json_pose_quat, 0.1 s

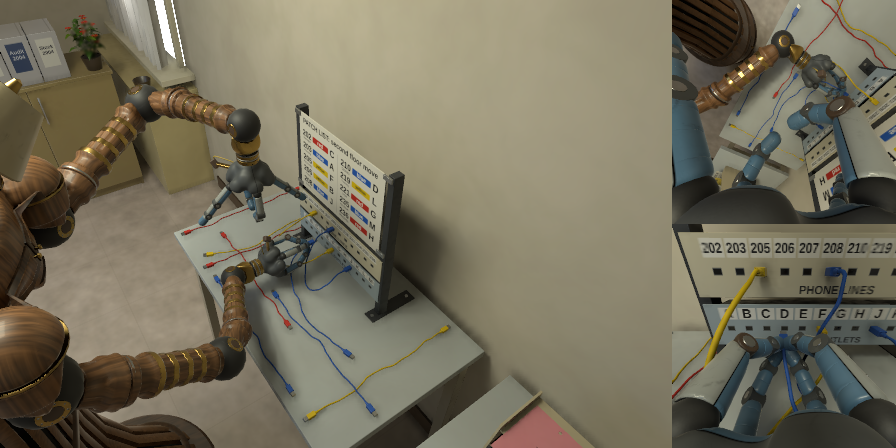R 785 327 884, 98 17 0, 12 -70 -71, 2, tips 0 -11 178, 11 0 178, 1 11 178, -11 0 178. L 590 200 1198, 0 0 -100, 1 100 0, 20, tips 0 20 162, 146 0 157, 0 -20 162, -146 0 157. Base. Camera 358 -826 2049, 33 68 -65, 91 -42 2
{"right": {"position": [0.785, 0.327, 0.884], "rotation": [0.327, -0.674, 0.212, -0.628], "gripper": 0.002, "thumb": [0.000, -0.011, 0.178], "index": [0.011, 0.000, 0.178], "middle": [0.001, 0.011, 0.178], "ring": [-0.011, 0.000, 0.178]}, "left": {"position": [0.590, 0.200, 1.198], "rotation": [0.002, -0.006, -1.000, 0.000], "gripper": 0.020, "thumb": [0.000, 0.020, 0.162], "index": [0.146, 0.000, 0.157], "middle": [0.000, -0.020, 0.162], "ring": [-0.146, 0.000, 0.157]}, "base": [0.000, 0.000, 0.000]}

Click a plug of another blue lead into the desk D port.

{"right": {"position": [0.786, 0.327, 0.884], "rotation": [0.324, -0.676, 0.210, -0.628], "gripper": 0.000, "thumb": [0.000, -0.002, 0.172], "index": [-0.003, 0.000, 0.169], "middle": [0.000, -0.005, 0.169], "ring": [0.004, 0.000, 0.169]}, "left": {"thumb": [0.000, 0.019, 0.162], "index": [0.146, 0.000, 0.158], "ring": [-0.146, 0.000, 0.158]}}
